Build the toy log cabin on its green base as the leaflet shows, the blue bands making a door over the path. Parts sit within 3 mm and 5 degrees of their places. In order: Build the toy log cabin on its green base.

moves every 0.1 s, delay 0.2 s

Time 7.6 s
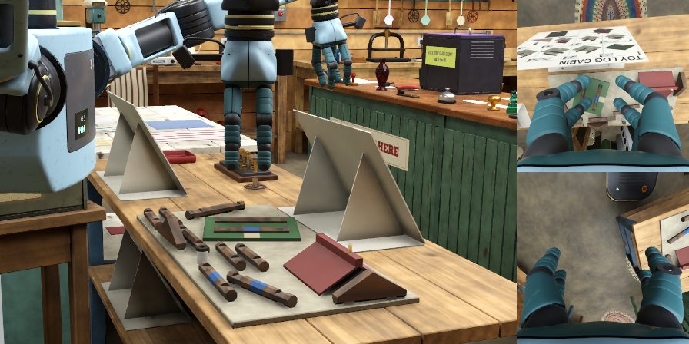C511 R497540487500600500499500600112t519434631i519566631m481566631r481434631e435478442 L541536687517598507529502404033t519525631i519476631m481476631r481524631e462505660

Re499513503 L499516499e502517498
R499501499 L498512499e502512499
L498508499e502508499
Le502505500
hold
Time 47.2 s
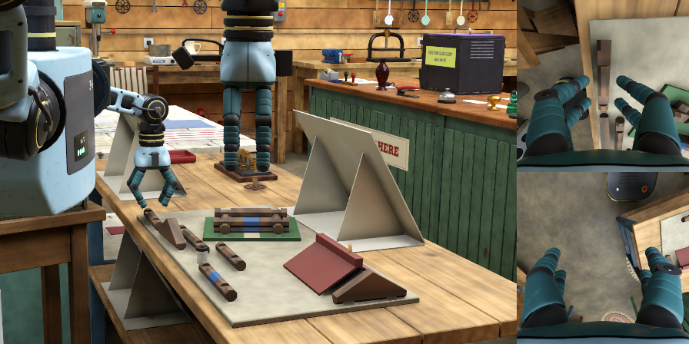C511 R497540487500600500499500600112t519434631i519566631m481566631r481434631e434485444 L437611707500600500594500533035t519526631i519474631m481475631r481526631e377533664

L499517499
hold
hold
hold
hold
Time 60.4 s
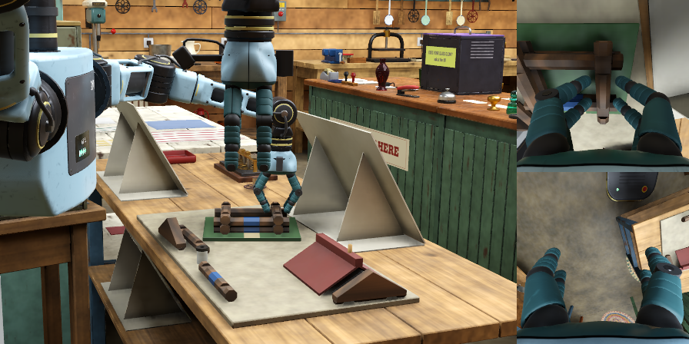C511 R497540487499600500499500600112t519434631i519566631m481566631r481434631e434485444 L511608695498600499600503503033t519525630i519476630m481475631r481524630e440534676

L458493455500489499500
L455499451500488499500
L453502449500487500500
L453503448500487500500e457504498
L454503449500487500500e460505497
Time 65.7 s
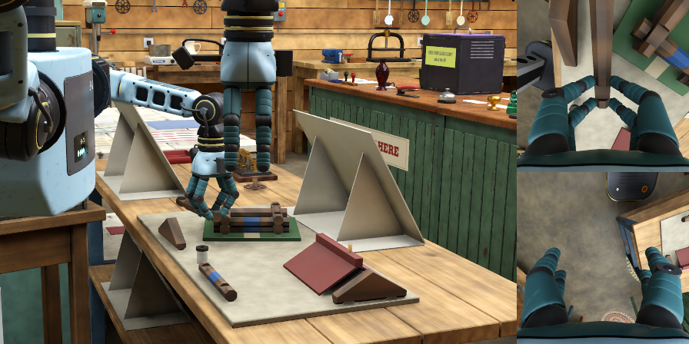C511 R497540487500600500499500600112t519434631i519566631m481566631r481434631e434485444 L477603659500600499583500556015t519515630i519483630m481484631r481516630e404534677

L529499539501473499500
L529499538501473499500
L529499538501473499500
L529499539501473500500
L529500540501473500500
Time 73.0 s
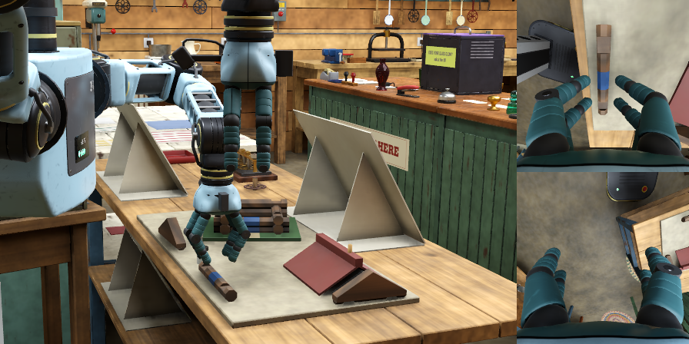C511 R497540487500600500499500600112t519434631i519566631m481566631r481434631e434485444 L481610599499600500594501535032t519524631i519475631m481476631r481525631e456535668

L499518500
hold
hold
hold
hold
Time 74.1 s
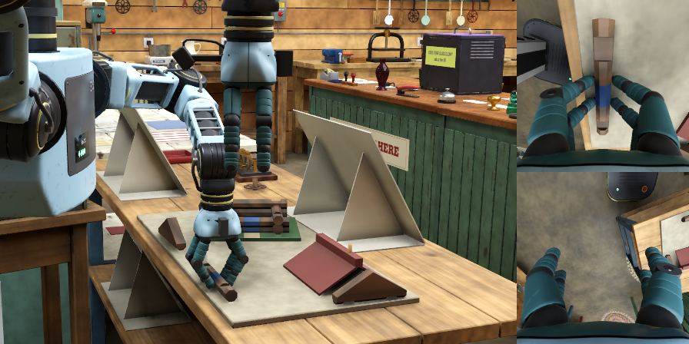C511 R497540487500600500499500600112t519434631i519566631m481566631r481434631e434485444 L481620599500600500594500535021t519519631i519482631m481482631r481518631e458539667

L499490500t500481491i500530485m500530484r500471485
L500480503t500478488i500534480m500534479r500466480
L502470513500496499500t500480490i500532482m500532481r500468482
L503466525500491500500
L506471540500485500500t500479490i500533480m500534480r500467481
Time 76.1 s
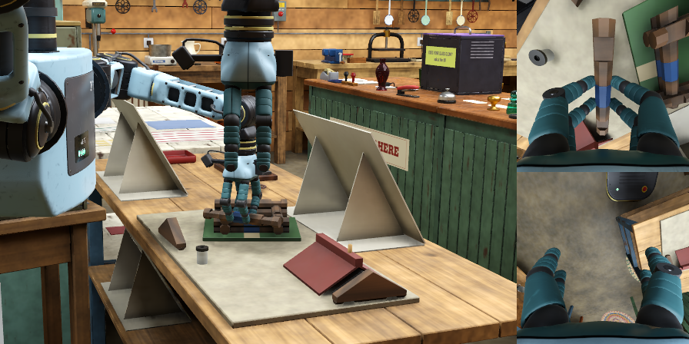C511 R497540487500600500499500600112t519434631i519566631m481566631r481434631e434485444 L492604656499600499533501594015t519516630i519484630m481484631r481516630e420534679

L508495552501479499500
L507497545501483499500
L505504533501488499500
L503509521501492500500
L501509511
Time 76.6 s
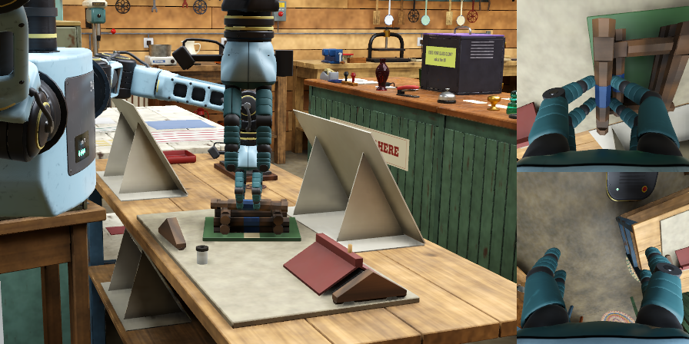C511 R497540487500600500499500600112t519434631i519566631m481566631r481434631e434485444 L495603678500600499503501600015t519516630i519484630m481484631r481516630e420533679

hold
Lm500536477r500465479
hold
L499500499
hold
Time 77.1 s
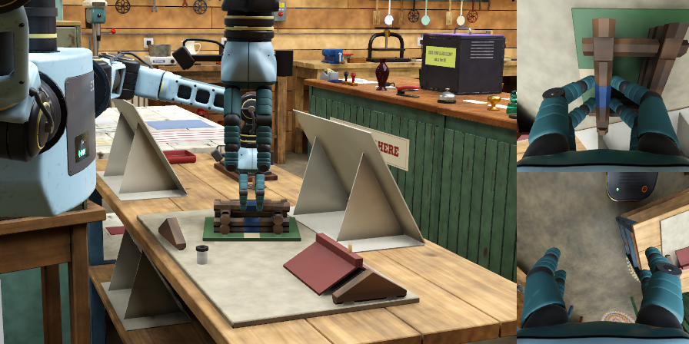C511 R497540487500600500499500600112t519434631i519566631m481566631r481434631e434485444 L496606683500600499496501600015t519516630i519484630m481484631r481516630e422534679

hold
L499501499499500499500
L499503499498500498500
L499506499
L499508499
L499508499
L499507499
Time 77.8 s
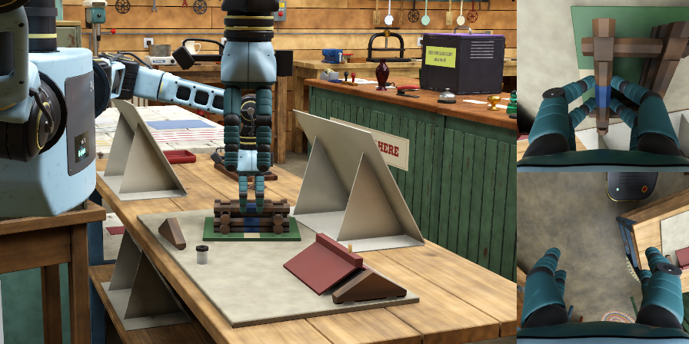C511 R497540487499600500499500600112t519434631i519566631m481566631r481434631e434485444 L496607683501600498496502600015t519516630i519484630m481484631r481516630e421534679

hold
Lt500479490
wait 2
Lt500489496i500520491m500520491r500481491
Lt500499500i500499500m500500501r500501500
Lt500502500i500498500m500498500r500502500
L499498500t500504500i500496500m500496500r500504500
L499490499t500506500i500494500m500493499r500506500
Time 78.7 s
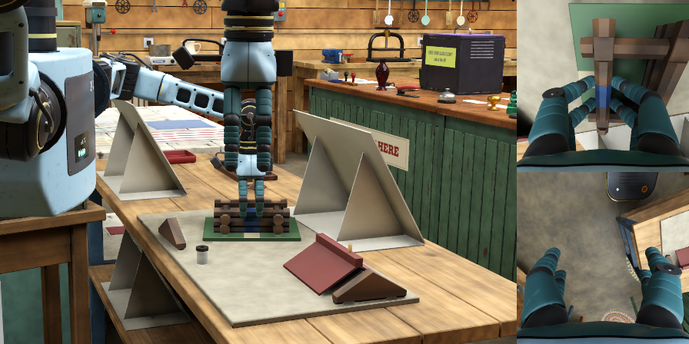C511 R497540487500600500499500600112t519434631i519566631m481566631r481434631e434485444 L496609683501600498496502600017t519517630i519484630m481484631r481517630e422534679

L500481497t500507500i500493500m500492499r500506500
L505471489t500504501m500495500
L510467478500499500500i500498500
L519472463500498500500
L526482450500496500500
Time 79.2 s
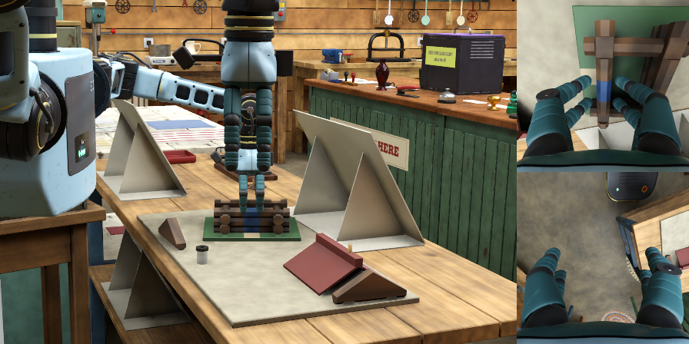C511 R497540487499600500499500600112t519434631i519566631m481566631r481434631e434485444 L496605683501600498496502600032t519524630i519476631m481475631r481524631e421533679

L531491441500496500500
L533495437500495500500
L533497436500495500500
L533497435500494500500
L533497435500494500500e551500484
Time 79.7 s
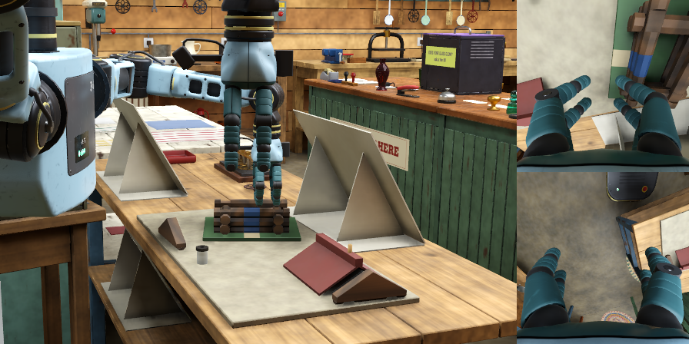C511 R497540487499600500499500600112t519434631i519566631m481566631r481434631e434485444 L506598665501600498492502600033t519524631i519476631m481475631r481525631e430533678

L533497435500494500500e552497481
L534498435500495500500e552497476
L533498435500495500500
L533498435501494500500
L533497435501494500500
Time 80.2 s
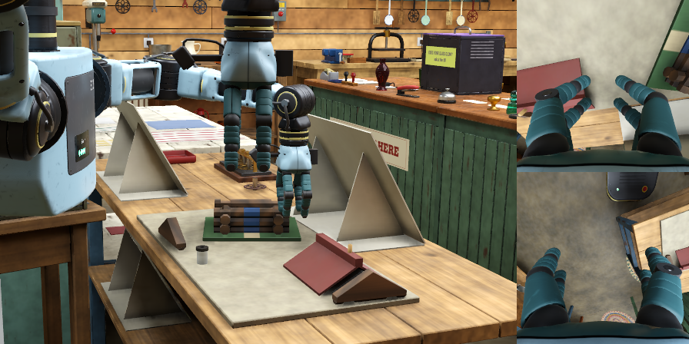C511 R497540487500600500499500600112t519434631i519566631m481566631r481434631e434485444 L520598640501600499484501599033t519524631i519476631m481475631r481525631e450533672

L533498435500494499500
L533498435500494499500
L533498435500495499500
L533498436500495499500
L533498437500495499500
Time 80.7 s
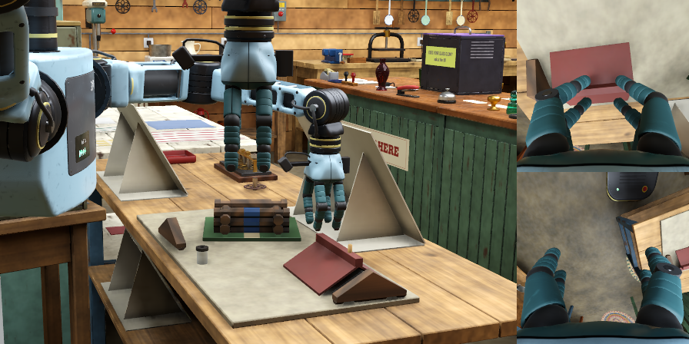C511 R497540487500600500499500600112t519434631i519566631m481566631r481434631e434485444 L532597618500600500477500597033t519524631i519476631m481475631r481525631e469534658

L532499439500495499500
L529502445500496499500
L524507453500496499500
L516515467
L510521480
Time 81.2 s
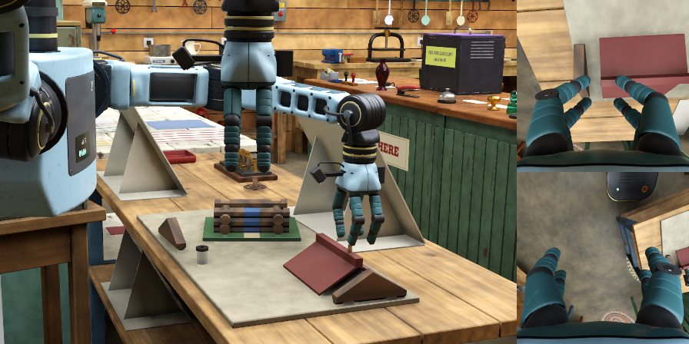C511 R497540487500600500499500600112t519434631i519566631m481566631r481434631e434485444 L546597591499600500470499595033t519524631i519476631m481475631r481525631e484535635

L504518491
hold
hold
L499502501
hold
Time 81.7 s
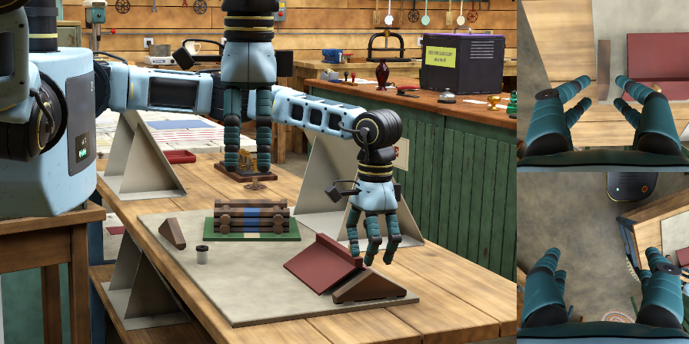C511 R497540487500600500499500600112t519434631i519566631m481566631r481434631e434485444 L551603582500600500467499595033t519524631i519476631m481475631r481525631e487538624

L499500501
L499501501
L498507502500501500500
L498515502
L498522502
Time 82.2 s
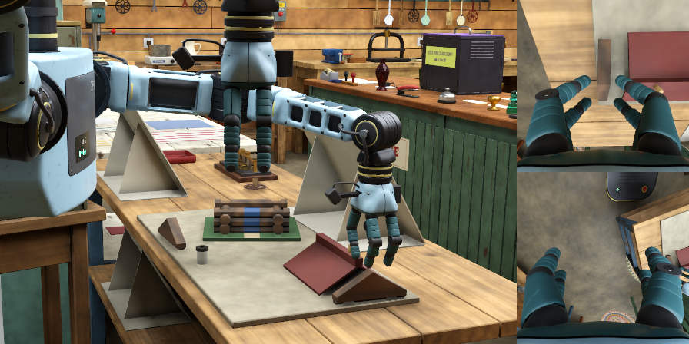C511 R497540487500600500499500600112t519434631i519566631m481566631r481434631e434485444 L551603582500600500467500595033t519524631i519476631m481475631r481525631e487538624

L498525501500501500500
L498523501
L498519501
L499512501
hold
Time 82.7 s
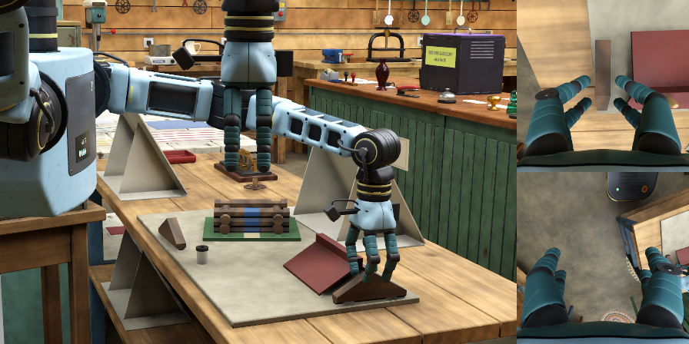C511 R497540487500600500499500600112t519434631i519566631m481566631r481434631e434485444 L550611583500600501469499595033t519524631i519476631m481475631r481525631e487542623

hold
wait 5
L498499501
hold
hold
hold
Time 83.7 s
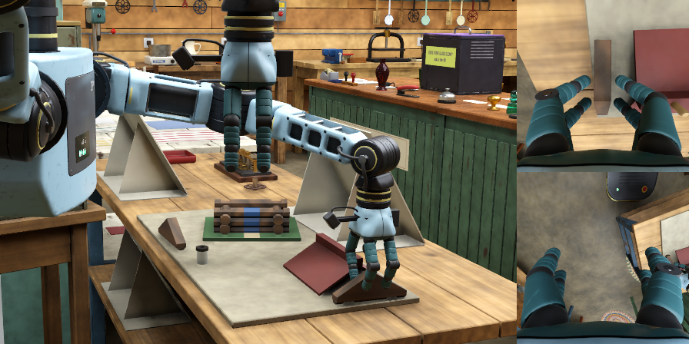C511 R497540487500600500499500600112t519434631i519566631m481566631r481434631e434485444 L550614583500600500469499595033t519524631i519476631m481475631r481525631e486543622

Lt500495500i500505500m500506500r500495500
L499500501i500510500m500510500r500490500
Lt500495500i500506500m500507500
Lt500495500i500504500m500505500r500496500
Lt500495500i500503500m500501500r500501500
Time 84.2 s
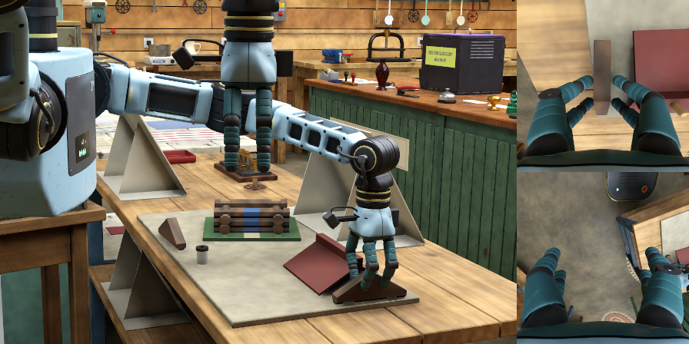C511 R497540487500600500499500600112t519434631i519566631m481566631r481434631e434485444 L550614583500600500469499595023t519520631i519481631m481481631r481519631e486543623

L499498500t500490496i500516494m500516494r500485494
L499489500t500481490i500530484m500531483r500470484
L498477501t500477487i500536477m500537477r500464478
L497461503500504500500t500479490i500534480m500534480r500466481
L495449506500508500500t500478489i500536478m500536478r500464478
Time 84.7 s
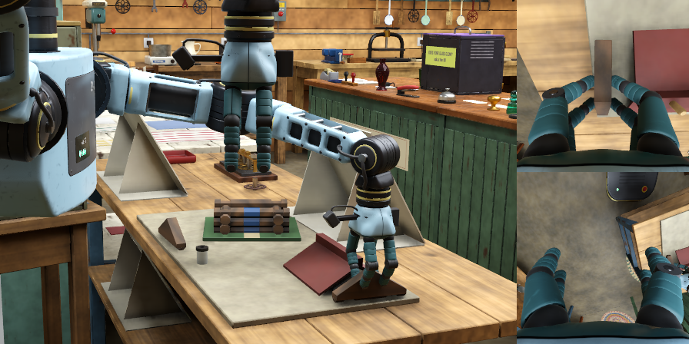C511 R497541487499600500499500600112t519434631i519566631m481566631r481434631e434485444 L550613583500600501469499595016t519516630i519484630m481484630r481516630e486543622

L488444517501514500500t500476488i500538475m500538475r500463476
L481447529502519501500
L473460542502523501500
L468474550502524501500
L465487554502525501500
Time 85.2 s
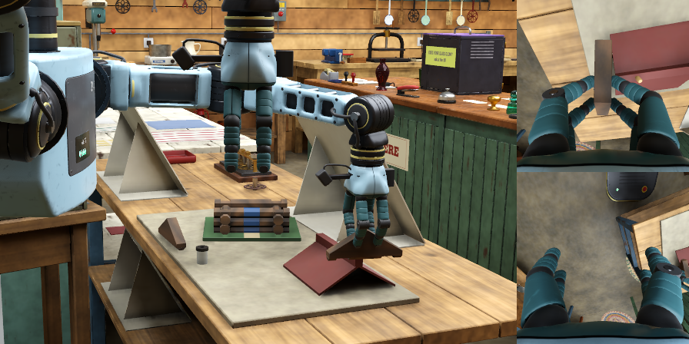C511 R497541487499600500499500600112t519434631i519566631m481566631r481434631e434485444 L547595588501600502483498599015t519516630i519484630m481484630r481516630e485535631

L464495555503525501500e469494551
L464500554503525501500e467496547
L464502552503525501500e464496544
L465502551503525501500
L466502551503525501500
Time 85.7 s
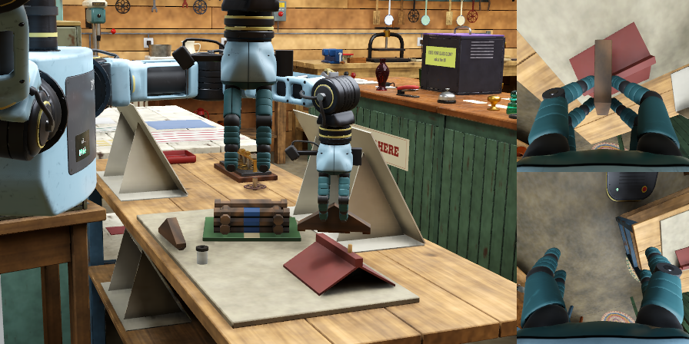C511 R497540487499600500499500600112t519434631i519566631m481566631r481434631e434485444 L534590608502600504516495599015t519516630i519484630m481484630r481516630e475531651

L466502550502525500500
L467502550502525500500
L467502549502525500500
L467502549503524500500
L467502549503524500500
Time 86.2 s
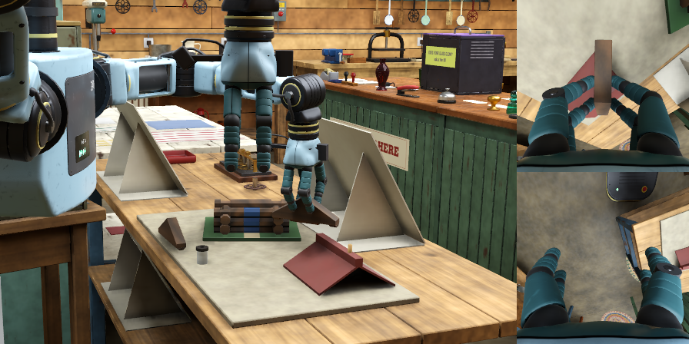C511 R497540487499600500499500600112t519434631i519566631m481566631r481434631e434485444 L522591628505600506547492588015t519516630i519484630m481484630r481516630e458531667

L467502548502524499500
L467502549502525499500
L467501549502525499500
L467501550502525499500
L466501550502524499500
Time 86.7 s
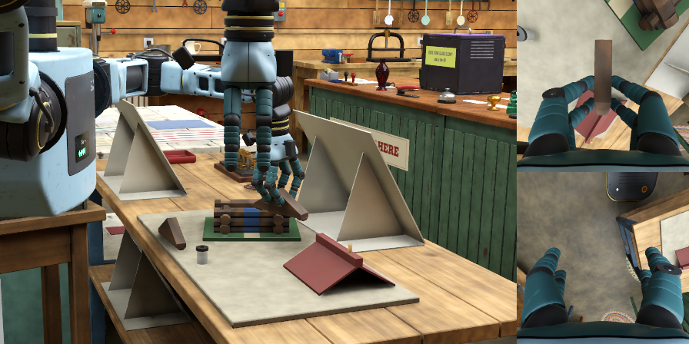C511 R497540487499600500499500600112t519434631i519566631m481566631r481434631e434485444 L510592647508599507573489568015t519516630i519484630m481484630r481516630e439532676

L466501551502524498500
L465501552502524498500
L464501554501525498500e448504496
L463502555501525498500e451504493
L463502555501524498500t499477488e456505492
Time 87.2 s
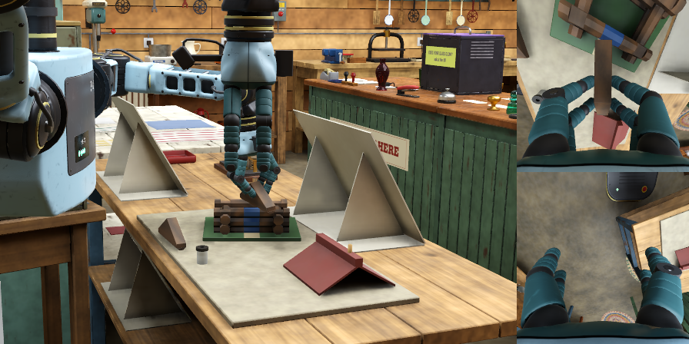C511 R497540487499600500499500600112t519434631i519566631m481566631r481434631e434485444 L497593666513599505590486540015t519516630i519484630m481484630r481516630e417533679

L464502554501522498500e461504491
L467502549501519498500e470503492
L472503542501516498500e478502493
L479507530501512499500e485502495
L486511519e492502497
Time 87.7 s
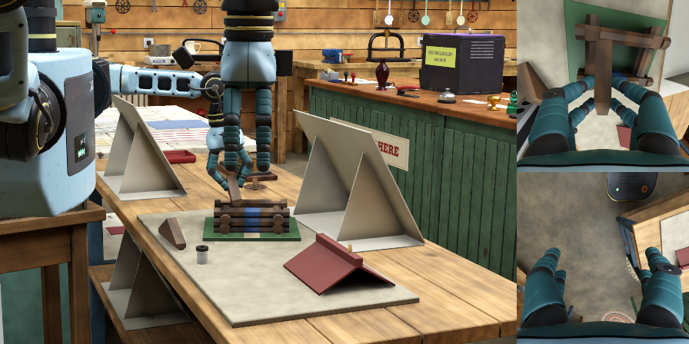C511 R497540487499600500499500600112t519434631i519566631m481566631r481434631e434485444 L484594687517599501598483512015t518516630i519484630m481484630r481515630e400534676

L492511509501504500500
hold
hold
hold
hold
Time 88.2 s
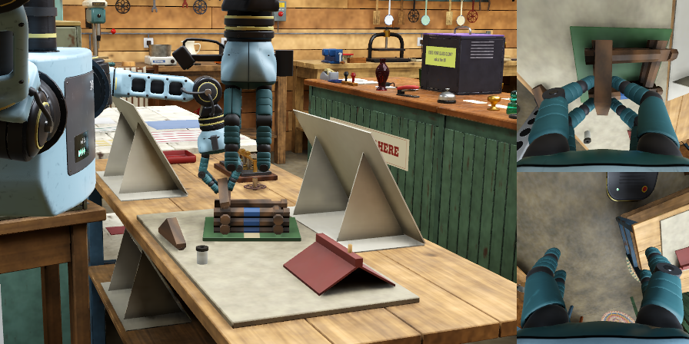C511 R497540487499600500499500600112t519434631i519566631m481566631r481434631e434485444 L480597694517598500598483503015t518516630i519484630m481484630r481515630e396535675

hold
hold
hold
L500499498t500477489i500538474m500538474r500463476
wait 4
L499502499499499501500
L499504500498498502500
L499507500
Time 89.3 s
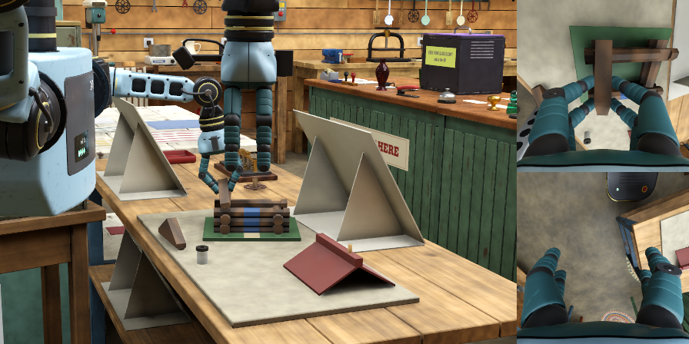C511 R497540487499600500499500600112t519434631i519566631m481566631r481434631e434485444 L480597693517598501598483503015t518516630i519484630m481484630r481515630e396535675

L499507500
L498505499500500502500
L498502499500500503500
L500501499500500509500
L503500499500500513500
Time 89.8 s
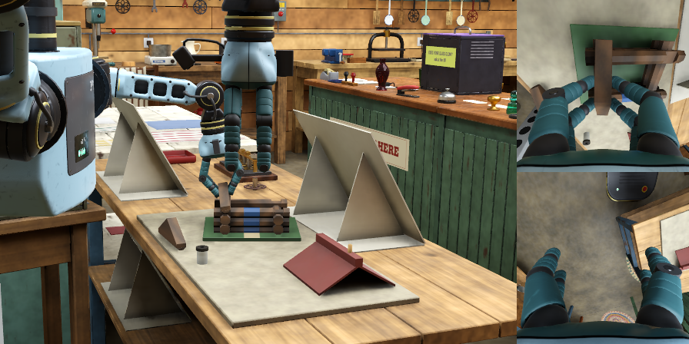C511 R497540487499600500499500600112t519434631i519566631m481566631r481434631e434485444 L480599693515599499599485505015t518516630i519484630m481484630r481515630e398535675

L505502499500500513500
L504503499500500510500
L502502500500500506500
hold
hold
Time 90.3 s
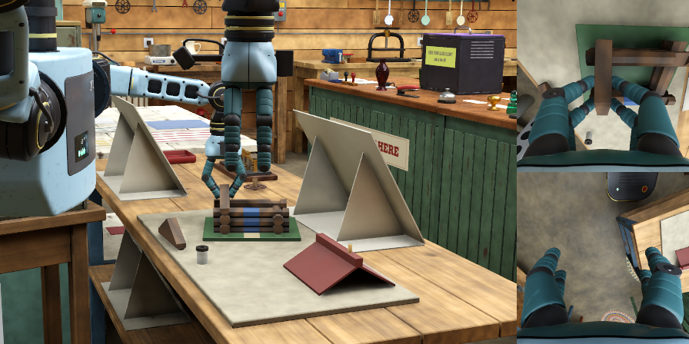C511 R498540487499600500499500600112t519434631i519566631m481566631r481434631e434485444 L481601693502600499600498505015t518516630i519484630m481484630r481515630e406534677

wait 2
L500499499t500483493i500531483m500531483r500470484
Lt500494498i500511496m500511496r500489496
Lt500501500i500499500m500499500r500501500
L499498499t500503500i500497500m500497500r500503500
L499491499t500505500i500495500m500495500r500505500
L498482499t500507500i500493500m500493500r500507500
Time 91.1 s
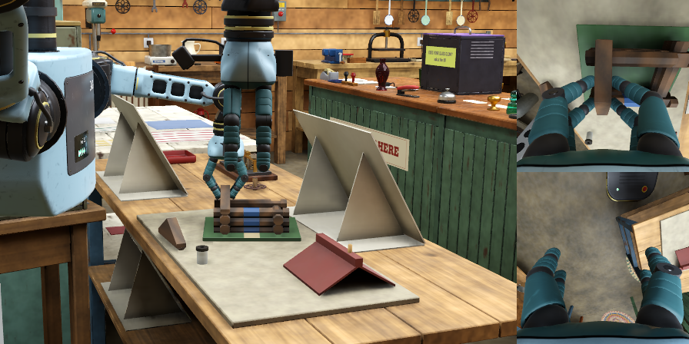C511 R497540487500600500499500600112t519434631i519566631m481566631r481434631e434485444 L481601693499600499600501505017t519517630i519484630m481483631r481516630e408534678

L494471496500499500500
L488465490500497500500t500503501r500504501
L476470480500493500500m500499500e473503493
L464480470500488500500e462505489
L455493462500485500500e454505484
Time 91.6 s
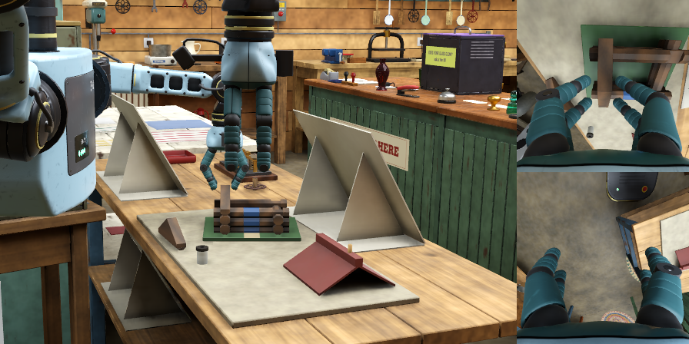C511 R497540487499600500499500600112t519434631i519566631m481566631r481434631e434485444 L480594693499600499600501506033t519525630i519476631m481475631r481524631e405533677

L450504458500482500500e449504479
L449511457500482500500e448502475
L451516458500482500500e453500473
L459522464500484500500e461500475
L469528472499487501500e471501481
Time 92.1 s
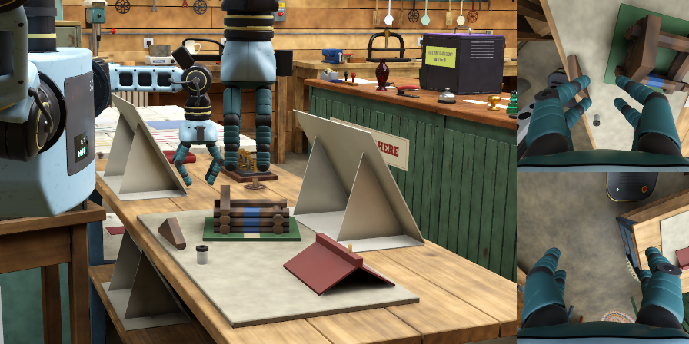C511 R497540487499600500499500600112t519434631i519566631m481566631r481434631e434485444 L466590681501600500598499522033t519525631i519475631m481475631r481525631e388535671

L480532482499491501500
L489531490
L494522496499497500500
L497512498
hold
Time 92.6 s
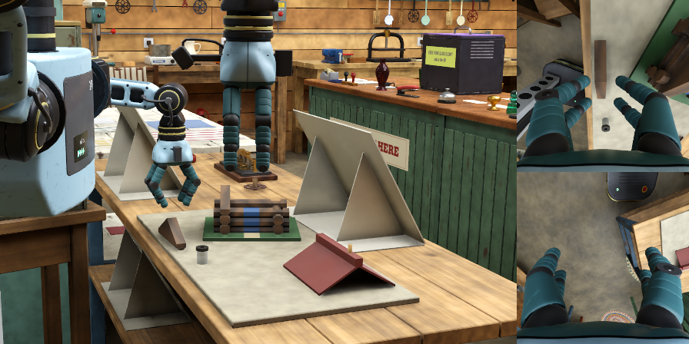C511 R497540487500600500499500600112t519434631i519566631m481566631r481434631e434485444 L453600670500600501592500539033t519525631i519475631m481475631r481525631e377535664

L499501499500500500500
hold
hold
L499508500
L499515500
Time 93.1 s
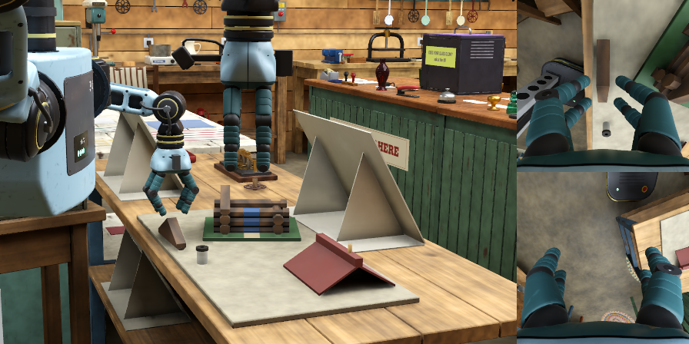C511 R497540487500600500499500600112t519434631i519566631m481566631r481434631e434485444 L452604669500600500591500541033t519525631i519475631m481475631r481525631e377535664

L499522499
L499524499
L499523499e504504503
L499519500
L499512500
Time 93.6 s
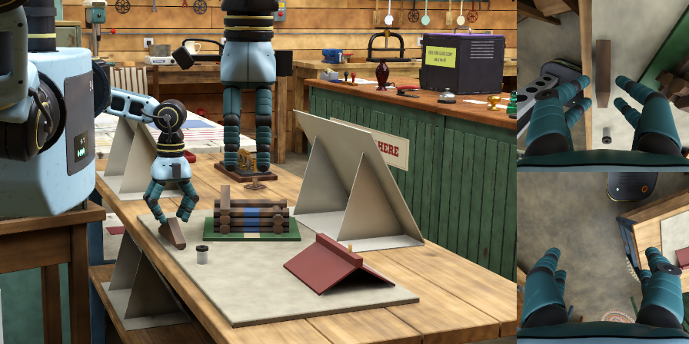C511 R497540487500600500499500600112t519434631i519566631m481566631r481434631e434485444 L452610669500600500591500541033t519525631i519475631m481475631r481525631e379534665

L499506500
hold
hold
L499500499
hold
